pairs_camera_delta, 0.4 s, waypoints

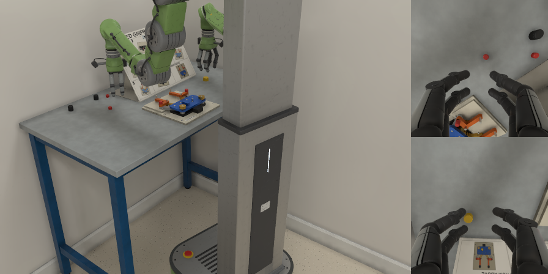R 12 -337 2055, 0 88 47, -52 41 -75, 48, tips 18 -32 147, 18 32 147, -18 31 146, -18 -31 147. L -369 -195 1795, 1 88 48, -22 -46 86, 35, tips 18 26 147, 18 -26 147, -18 -25 146, -18 25 146. Base. Camera 776, -1 -88 -48

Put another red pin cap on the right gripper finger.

R: position x=+1 y=+0 z=-2 grip=+1 thumb thumb_x=+0 thumb_y=+0 thumb_z=+0 index index_x=+0 index_y=+1 index_z=+0 middle middle_x=+0 middle_y=+0 middle_z=+0 ring ring_x=+0 ring_y=+0 ring_z=+0 | L: position x=+1 y=+0 z=-2 grip=-1 thumb thumb_x=+0 thumb_y=-1 thumb_z=+0 index index_x=+0 index_y=+1 index_z=+0 middle middle_x=+0 middle_y=+1 middle_z=+0 ring ring_x=+0 ring_y=+0 ring_z=+0 | base forward=+51 left=-4 turn_left=-0.2
